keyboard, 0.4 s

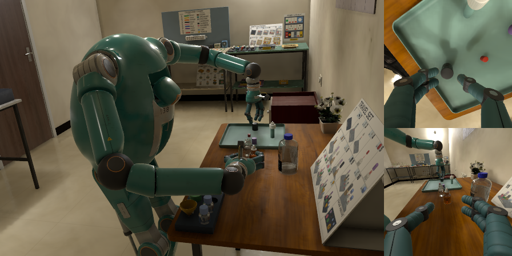R 142 477 1006, 32 15 93, 94 0 -33, 51, tips 0 -35 145, 12 34 147, -12 33 147. L 256 528 1524, 1 100 0, -72 1 -69, 34, tips 0 26 145, 12 -25 147, -12 -25 147. Base. Camera 587, -3 34 94, 100 8 0

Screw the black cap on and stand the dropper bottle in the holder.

L> f22 s1 x1
